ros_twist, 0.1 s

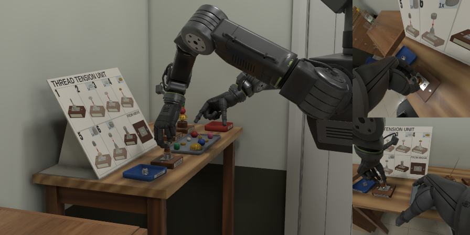R 487 -22 110, -2 63 -78, 100 4 0, 61, tips 13 -11 103, 13 89 104, 5 37 63, -9 33 56, -18 33 50. L 544 135 67, -1 -26 -97, -1 -97 26, 18, tips 14 -23 104, 20 -54 105, 5 -53 105, -8 -35 47, -19 -34 43. Base. Camera -281 1354 409, 54 -83 -18, -84 -54 0

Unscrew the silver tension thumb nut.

right_twist: {linear: {x: 0.000, y: 0.000, z: 0.000}, angular: {x: 0.00, y: 0.00, z: 0.00}}
right_gripper: {position: 0.061}
right_thumb: {thumb_x: 0.000, thumb_y: 0.000, thumb_z: 0.000}
right_index: {index_x: 0.000, index_y: 0.000, index_z: 0.000}
right_middle: {middle_x: 0.000, middle_y: 0.000, middle_z: 0.000}
right_ring: {ring_x: 0.000, ring_y: 0.000, ring_z: 0.000}
right_little: {little_x: 0.000, little_y: 0.000, little_z: 0.000}
left_twist: {linear: {x: 0.000, y: 0.002, z: 0.004}, angular: {x: 0.04, y: 0.04, z: -2.18}}
left_gripper: {position: 0.022}
left_thumb: {thumb_x: 0.000, thumb_y: 0.013, thumb_z: 0.000}
left_index: {index_x: 0.001, index_y: -0.022, index_z: 0.000}
left_middle: {middle_x: 0.000, middle_y: 0.000, middle_z: 0.000}
left_ring: {ring_x: 0.000, ring_y: 0.000, ring_z: 0.000}
left_little: {little_x: 0.000, little_y: 0.000, little_z: 0.000}
cmd_vel: {linear: {x: 0.000, y: 0.000}, angular: {z: 0.00}}
